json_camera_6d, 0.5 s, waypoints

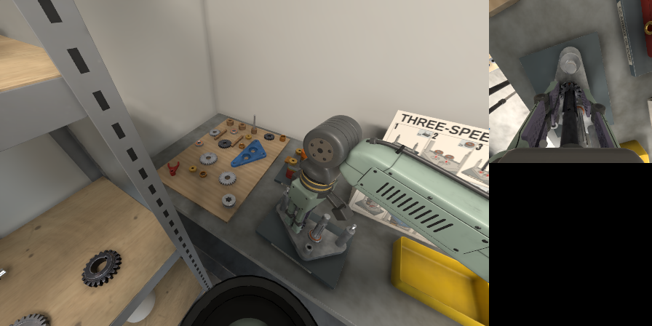R 143 141 466, 0 72 70, 83 -39 40, 37. Base. Head 3 44. Camera 492, 0 -72 -69
{"arm": {"position": [0.143, 0.141, 0.466], "rotation": [-0.559, -0.577, 0.596, 0.829, -0.390, 0.400], "gripper": 0.037}, "base": [0.000, 0.000, 0.000], "head": [0.054, 0.766]}

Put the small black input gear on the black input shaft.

{"arm": {"position": [0.142, 0.143, 0.467], "rotation": [-0.559, -0.577, 0.596, 0.829, -0.391, 0.399], "gripper": 0.052}, "base": [0.000, 0.000, 0.000], "head": [0.054, 0.766]}
